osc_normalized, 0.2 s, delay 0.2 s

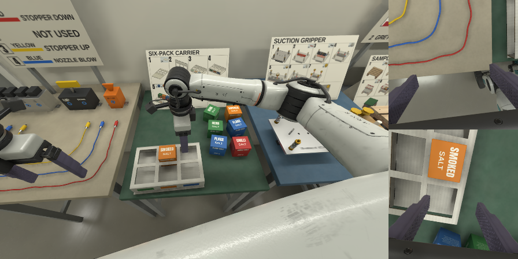R 457 -61 108, 0 0 -100, 99 -13 0, 82. L 389 325 173, 0 0 -100, -16 -99 0, 128. Base. Head -15 52. Camera 143 -20 577, 60 -16 -79, -26 -97 0

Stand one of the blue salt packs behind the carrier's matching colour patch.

[0.050, -0.265, 0.002, -0.011, -0.003, 0.038, -0.29, 0.000, 0.000, 0.000, 0.000, 0.000, 0.000, -1.00, 0.000, 0.000, 0.000, 0.000, 0.000]
